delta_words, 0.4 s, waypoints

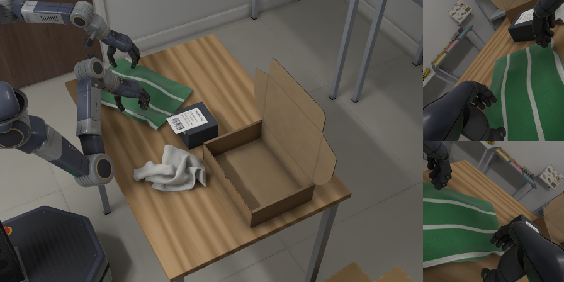R -262 1305 1321, 0 100 1, 92 -1 40, 49, tips 15 15 124, 21 79 125, 4 79 125, -12 79 121, -28 82 109. L -309 1304 1525, 1 100 1, -100 1 1, 49, tips 15 -15 124, 21 -79 125, 4 -79 125, -13 -80 121, -28 -82 109. Base. Camera 1380, 0 75 66, 100 0 0

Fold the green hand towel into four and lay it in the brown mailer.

R left 21 down 10 away 30 tipnear 2 cw 17 open 3t500498500i500501500m500501500r500501500l500501500 L right 47 down 9 away 5 tipnear 1 cw 25 tipleft 1 open 3t500501500i500499500m500499500r500499500l500499500 B500500500
